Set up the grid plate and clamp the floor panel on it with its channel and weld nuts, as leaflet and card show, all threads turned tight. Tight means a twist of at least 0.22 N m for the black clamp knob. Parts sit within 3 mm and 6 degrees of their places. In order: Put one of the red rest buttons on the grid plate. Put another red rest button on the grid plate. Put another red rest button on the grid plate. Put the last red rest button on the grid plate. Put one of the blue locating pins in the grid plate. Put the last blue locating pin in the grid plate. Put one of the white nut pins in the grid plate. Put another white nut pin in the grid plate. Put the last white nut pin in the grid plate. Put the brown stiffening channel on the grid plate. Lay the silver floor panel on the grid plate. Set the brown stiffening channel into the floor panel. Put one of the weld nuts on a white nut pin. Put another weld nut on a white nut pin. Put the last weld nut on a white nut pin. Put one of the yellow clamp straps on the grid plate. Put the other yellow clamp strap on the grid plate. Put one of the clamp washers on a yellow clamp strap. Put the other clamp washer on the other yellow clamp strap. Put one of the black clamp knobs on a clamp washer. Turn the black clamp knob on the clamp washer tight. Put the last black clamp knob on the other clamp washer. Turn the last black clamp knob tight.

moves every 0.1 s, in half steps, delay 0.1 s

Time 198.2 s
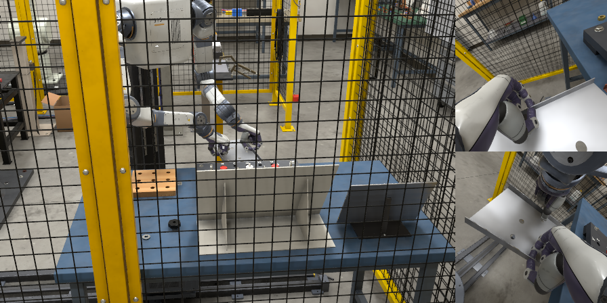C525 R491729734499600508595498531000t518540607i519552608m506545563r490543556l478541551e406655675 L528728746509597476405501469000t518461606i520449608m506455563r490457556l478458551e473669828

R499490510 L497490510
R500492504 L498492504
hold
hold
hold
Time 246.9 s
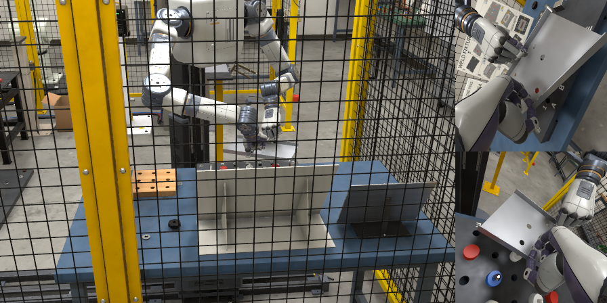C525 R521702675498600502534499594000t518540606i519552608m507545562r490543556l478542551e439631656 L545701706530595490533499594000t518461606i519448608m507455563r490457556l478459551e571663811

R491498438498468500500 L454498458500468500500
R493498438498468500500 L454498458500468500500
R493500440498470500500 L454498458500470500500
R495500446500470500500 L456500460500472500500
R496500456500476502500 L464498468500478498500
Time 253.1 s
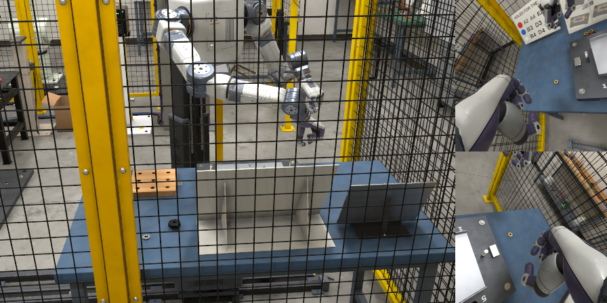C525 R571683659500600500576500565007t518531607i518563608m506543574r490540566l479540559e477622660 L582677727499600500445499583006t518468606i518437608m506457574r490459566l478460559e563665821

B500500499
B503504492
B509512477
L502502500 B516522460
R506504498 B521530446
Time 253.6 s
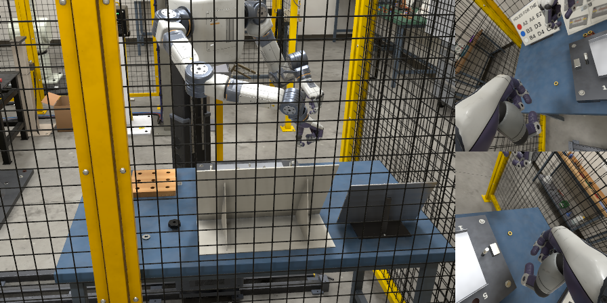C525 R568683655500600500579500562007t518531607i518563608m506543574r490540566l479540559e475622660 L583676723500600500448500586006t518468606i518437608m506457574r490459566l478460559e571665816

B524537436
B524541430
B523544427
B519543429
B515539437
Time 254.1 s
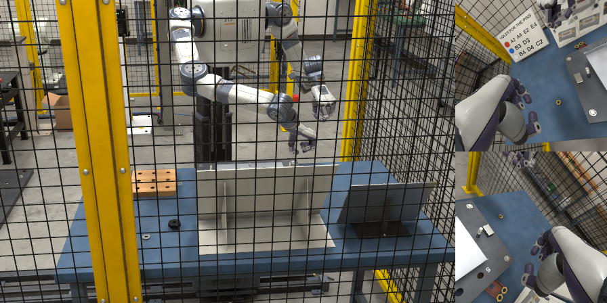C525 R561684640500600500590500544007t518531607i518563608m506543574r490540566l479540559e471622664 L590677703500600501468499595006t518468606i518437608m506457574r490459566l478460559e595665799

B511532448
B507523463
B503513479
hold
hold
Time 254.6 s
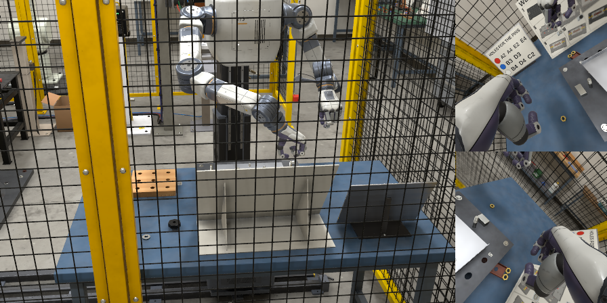C525 R553684633500600500596500528007t518531607i518563608m506543574r490540566l479540559e468622672 L592677690500600501484499599006t518468606i518437608m506457574r490459566l478460559e612665784

hold
hold
hold
hold
hold
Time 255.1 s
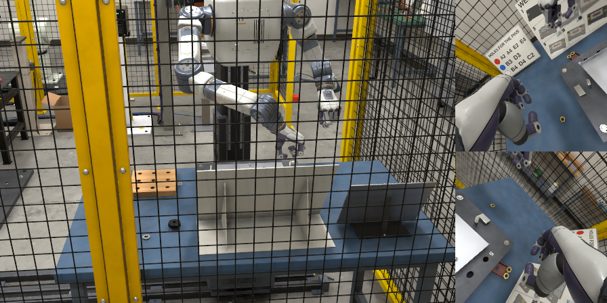C525 R553684633500600500596500528007t518531607i518563608m506543574r490540566l479540559e467622672 L591677690500600501484499599006t518468606i518437608m506457574r490459566l478460559e612665784

hold
hold
R500510500e500510500 L500510500e500510500
R500526500e500526500 L500526500e500526500
R500542500e500540500 L500542500e500540500
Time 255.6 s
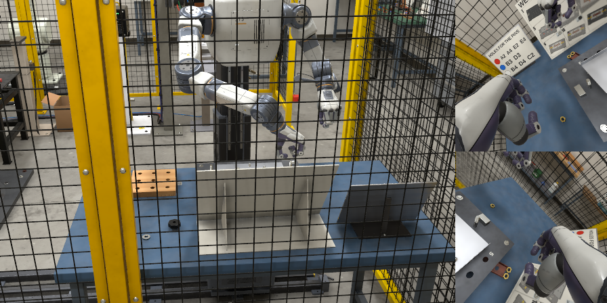C525 R552684633500600500596500528007t518531607i518563608m506543574r490540566l479540559e468622672 L591678690500600500484500599006t518468606i518437608m506457574r490459566l478460559e612666784

R500552500e502548502 L500552500e498546504
R500556500e504550502 L500556500e498544506
R500550500e502546502 L500550500e498544504
R500542500e502544500 L500544500e500544500
R502538500e500542500 L500538500e500542498
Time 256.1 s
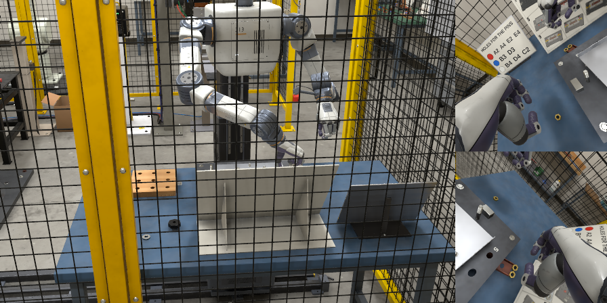C525 R552698633500600500596500528007t518531607i518563608m506543574r490540566l479540559e468636672 L591691690500600501484499599006t518468606i518437608m506457574r490459566l478460559e612679785

R500534500e498538498 L500532500e502542494
R500520500e496524496 L500518500e504530492
hold
hold
L500500500
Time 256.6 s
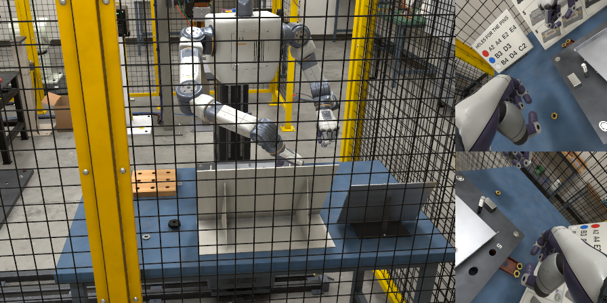C525 R553703633500600500596500528007t518531607i518563608m506543574r490540566l479540559e467641672 L591697690500600501484499599006t518468606i518437608m506457574r490459566l478460559e612685784

hold
hold
Rt500498503i499503505m500500503
R500500500t500489512i498514514m499502517
Rt501472517i502529517m498519539
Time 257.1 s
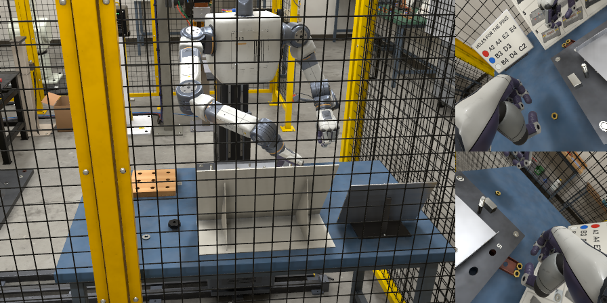C525 R553703633500600500596500528009t518530608i517565611m506543575r490540566l479540559e467641672 L591697690500600501484499599006t518468606i518437608m506457574r490459566l478460559e612685784

Rt500466514i503536511m499551547
Rt498470506i504527503m499555535
Rt497481500i505511500m502540514
Ri504504499m502522500
hold
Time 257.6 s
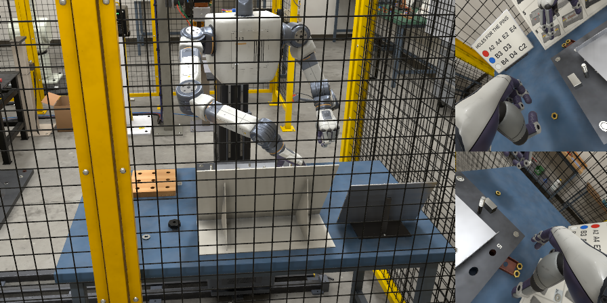C525 R553703633500600500596500528093t516492624i521604625m505597627r490540566l479540559e467641672 L591697690500600501484499599006t518468606i518437608m506457574r490459566l478460559e612685784

hold
R502512500t499514501i501490500m500491499
R502528500t499517501i500488501m500488500
R506550500i500487500m500488500
R508562500500498500500t500512500i500489500m500487500
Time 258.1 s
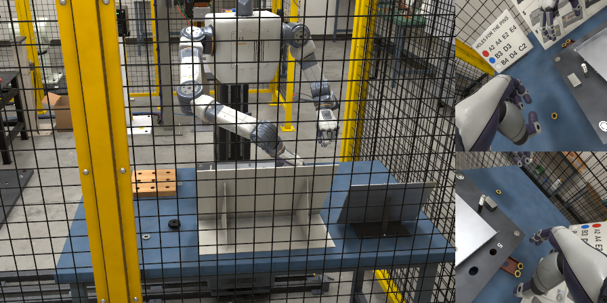C525 R553707633500600500596500528078t515502624i524594625m506596625r490540566l479540559e470644673 L591697690500600501484499599006t518468606i518437608m506457574r490459566l478460559e612685784

R506560502t500514500i500488500m500488500
R504542500t500508500i500488500m500488500
R502522500500500500500t500505500i500490500m500489500
Rt500503500i500495500m500495500
Ri500497500m500495500
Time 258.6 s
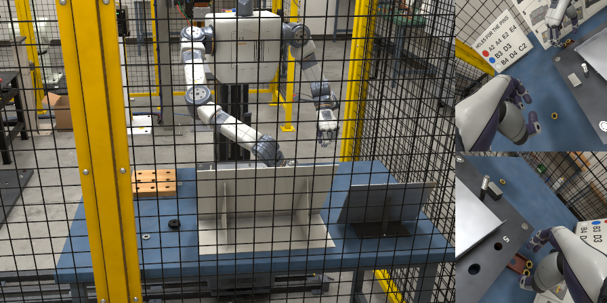C525 R554718633500600500596500529049t515515624i523578625m506579625r490540566l479540559e475648676 L591697690500600501484499599006t518468606i518437608m506457574r490459566l478460559e612685784

Rt500503500
Rt501507499i500495499m500495499r500500499
R500510500t501500500i500499500m500499500r499500500
R500526500t501510498i500495499m500495499r500500499l500500499
R500536502t500498501i500502501m500501501r500500501l500499500
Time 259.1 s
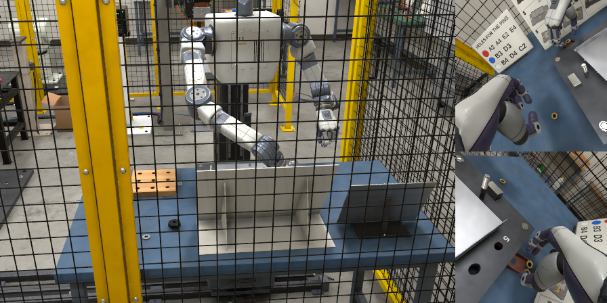C525 R554719633500600500596500529039t516520624i523574625m506574625r490540566l479540559e476649676 L591697690500600501484499599006t518468606i518437608m506457574r490459566l478460559e612685784

R500536502
R500524500t499495501
Ri500501500
R500502500
hold
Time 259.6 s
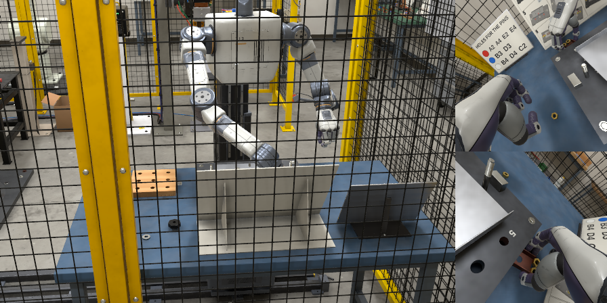C525 R554725633500600500596500529041t515519625i523575626m506575626r490540566l479539559e479651678 L591697690500600501484499599006t518468606i518437608m506457574r490459566l478460559e612685784

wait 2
Rt500506500i500494500m500494500
hold
Ri500494500m500494500
Rt500500499i500494500m500499500
Rt500507498i500496499m500496498r500500499
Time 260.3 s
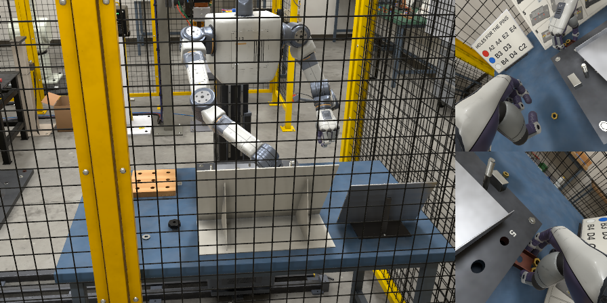C525 R554725633500600500596500529033t515522625i524570626m506570626r490540566l479539559e479651678 L591697690500600501484499599006t518468606i518437608m506457574r490459566l478460559e612685784

Rt502522494i499490497m500490496r500500497l500501498
Rt503535488i498485495m499484494l501500497
Rt504537486i498483494m499483493r500500497
Ri498482494r500500497l501501497
R498498498500504500500m500482493r500500497l501500497
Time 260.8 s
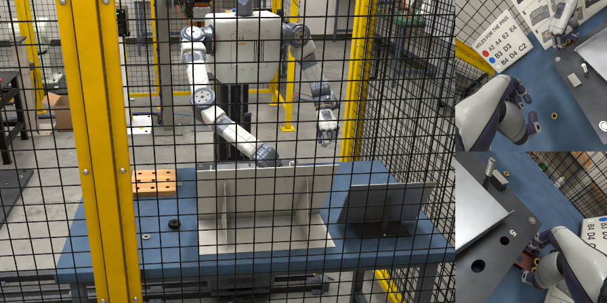C525 R554725633500600500596500529029t515525624i524568625m506569625r490540563l479539557e479651678 L591697690500600501484499599006t518468606i518437608m506457574r490459566l478460559e612685784

R496498498500510500500r500500497
R494498496500514500500r500500497l500500498
R492498496500516500500
R492498496500516500500r500501497l500501498
R494498498500518500500e472498495
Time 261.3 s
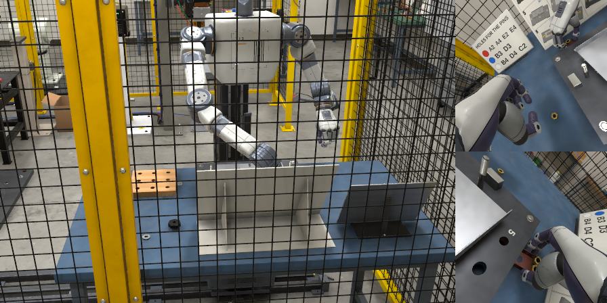C525 R552725632500600500598500519029t515525624i524568625m507569625r490540559l479540553e474652678 L591697690500600501484499599006t518468606i518437608m506457574r490459566l478460559e612685784

R494498498500516500500
R492498496500516498500r499501499l500501499
R492498496500516498500
R492498496500518500500
R490498497500516500500t505535486r500501499l500501499
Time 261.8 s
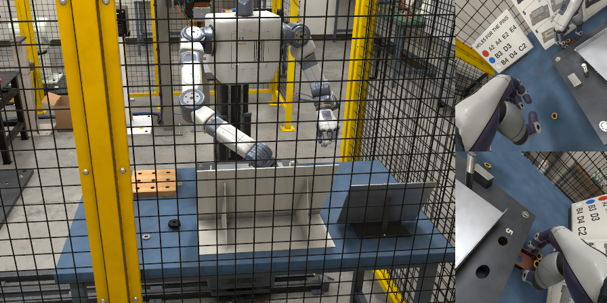C525 R551725632500600500600500506029t514525624i524568625m507569625r490541557l479541551e468652677 L591697690500600501484499599006t518468606i518437608m506457574r490459566l478460559e612685784

R488498497500516500500
R486498497500516500500
R484498497500518500500
R484498497500516500500
R484498497500516500500
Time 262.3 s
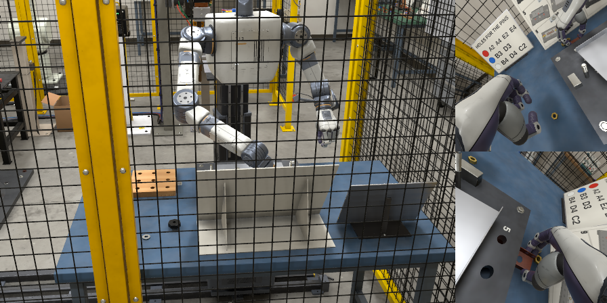C525 R547725631500600500599500489029t515525624i524568625m507569625r490542556l478542551e461651677 L591697690500600501484499599006t518468606i518437608m506457574r490459566l478460559e612685784

R484498497500516500500e476490497
R480498495500516500500
R480498497500516500500
R480498495500516500500
R482498497500516500500
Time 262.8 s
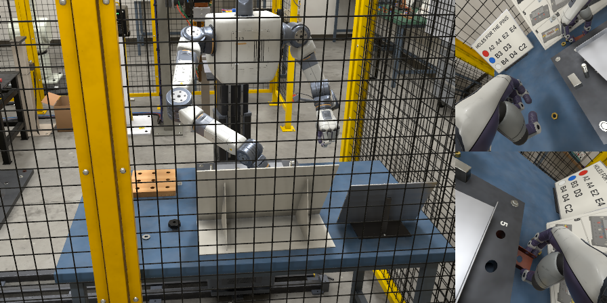C525 R543725630500600500597500475029t515525624i524568625m507569625r490542556l478542551e455650677 L591697690500600501484499599006t518468606i518437608m506457574r490459566l478460559e612685784

R482498495500516500500
R484498497500516500500
R482498495500516498500
R482498497500516498500
R482498497500516500500t505535486r500501500
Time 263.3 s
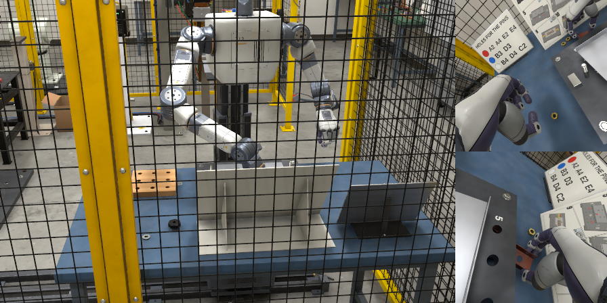C525 R538725629500600500592500462029t516525624i524568625m507569625r490542556l478542551e450649677 L591697690500600501484499599006t518468606i518437608m506457574r490459566l478460559e612685784

R484498497500516500500
R484498495500516500500e484492499
R484498495500518500500
R484498495500518500500
R486498497500516500500
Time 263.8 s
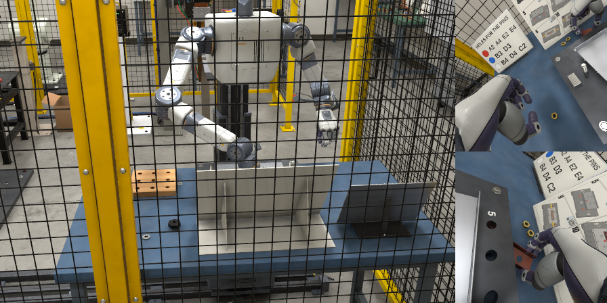C525 R534725628500600500586500448029t516525624i524568625m507569625r490543556l478542550e446648678 L591697690500600501484499599006t518468606i518437608m506457574r490459566l478460559e612685784

R486498497500516500500
R484498497500516500500
R484498497500516500500
R486500497500516500500
R488498497500518500500
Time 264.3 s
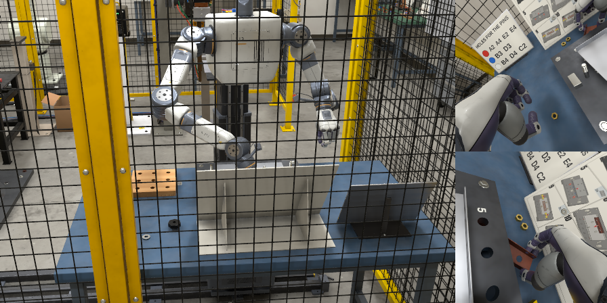C525 R531725627500600500579500438029t516525624i524568625m507568625r490543556l478542550e443649679 L591697690500600501484499599006t518468606i518437608m506457574r490459566l478460559e612685784

R488498497500518500500
R488498497500516500500
R488498497500516500500
R488498497500516500500
R488498495498518500500
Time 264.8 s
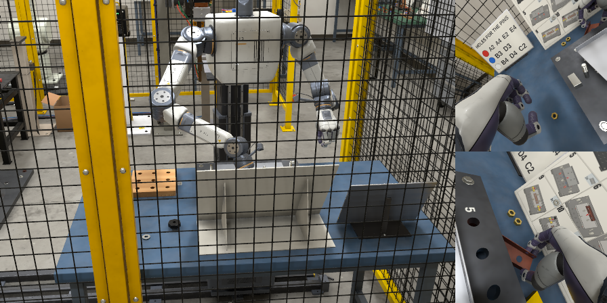C525 R528725627500600500569500427029t516525624i524568625m507569625r490543556l478542550e441651681 L591697690500600501484499599006t518468606i518437608m506457574r490459566l478460559e612685784

R490498497498518500500
R492498498500518500500
R492498496500516500500
R492498496500516500500
R492498496500518500500
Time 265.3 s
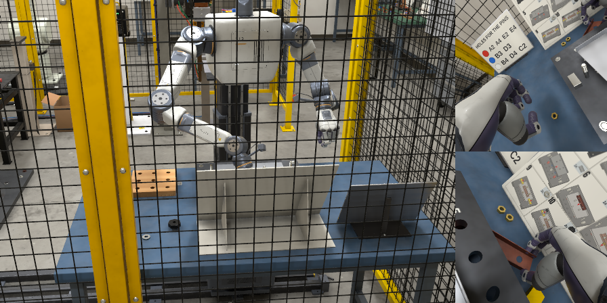C525 R525725626500600500557500418029t515525624i524568625m507569625r490543556l478542550e440654683 L591697690500600501484499599006t518468606i518437608m506457574r490459566l478460559e612685784

R494498498500518500500e502502502
R494498496500516500500
R496498496500516500500
R494500496500518500500t508536486
R494498498500518500500
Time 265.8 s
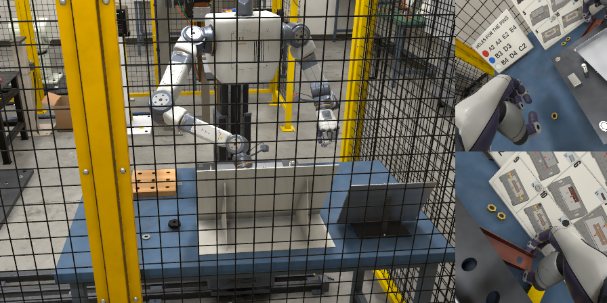C525 R523725625500600500544500410029t513524624i524567625m508569625r490543556l478542550e441655684 L591697690500600501484499599006t518468606i518437608m506457574r490459566l478460559e612685784

R494498498500518500500
R498500498500518500500
R498500498500518500500
R500500498500516500500
R500500500500516500500t509536486
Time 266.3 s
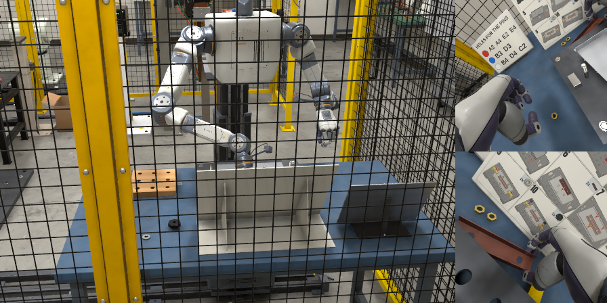C525 R522725625500600500530500404029t514524624i524567625m508569625r490543556l478542550e442657685 L591697690500600501484499599006t518468606i518437608m506457574r490459566l478460559e612685784

R500500500500518500500
R498498498500518500500
R500496500500512500500
R500488500500508500500
R500470500
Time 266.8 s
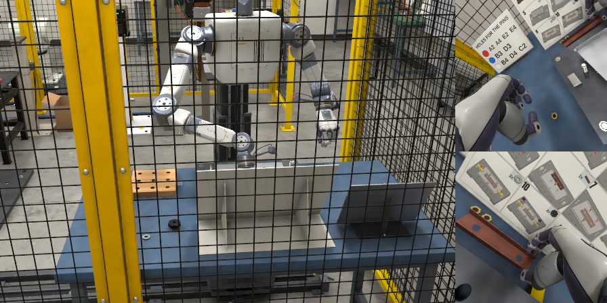C525 R522725625500600500518500402029t519524624i524568625m507567625r490543556l478542550e444659685 L591697690500600501484499599006t518468606i518437608m506457574r490459566l478460559e612685784

R500454500t503537485m498485493
R500450500e489476487
R500456502
R500472500t501537485m500486495
hold
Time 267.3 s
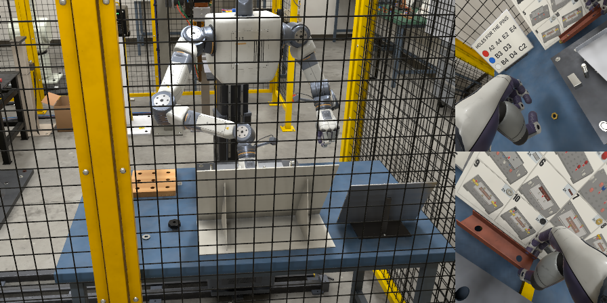C525 R522714625500600500516500401029t520524624i524568625m505566624r490543556l478542550e442655683 L591697690500600501484499599006t518468606i518437608m506457574r490459566l478460559e612685784

hold
R500496500
R500484502t501537485
R498470504
R493464518
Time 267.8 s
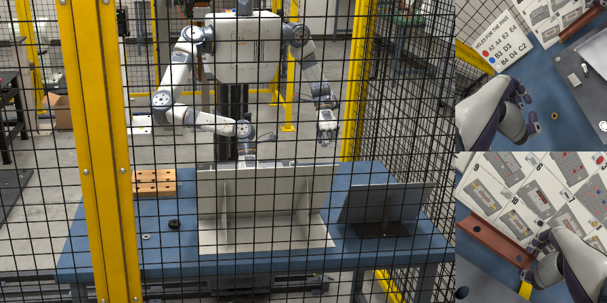C525 R522712625500600500516500401029t518524624i524568625m506567625r490543556l478542550e441654682 L591697690500600501484499599006t518468606i518437608m506457574r490459566l478460559e612685784

R486466535500502500500t500536485
R481474551
R477480563500504500500
R470482580502506500500e457498518
R465480596502506500500e451496522
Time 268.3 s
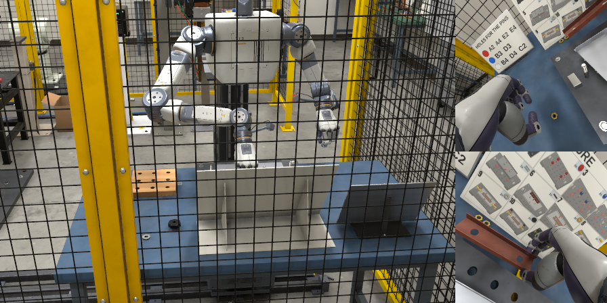C525 R518705637500600499514499401029t515525624i524568625m506568625r490543556l478542550e432653686 L591697690500600501484499599006t518468606i518437608m506457574r490459566l478460559e612685784

R463478602500504500500e451498526
R463478600500504500500e457500526
R466482590502506500500e465500522
R474488575
R479498559502504500500
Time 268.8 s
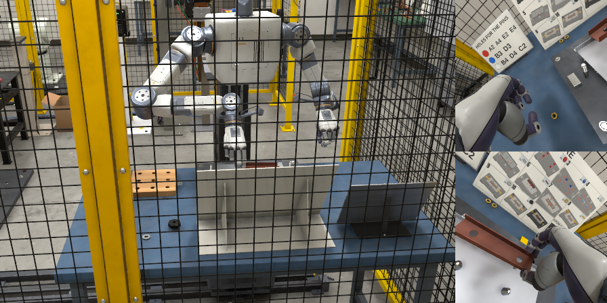C525 R509700661501600499509499400029t515525624i524568625m506568625r490543556l478542550e422653692 L591697690500600501484499599006t518468606i518437608m506457574r490459566l478460559e612685784

R482510549
R490524533
R495530516
R498522506
R500508500
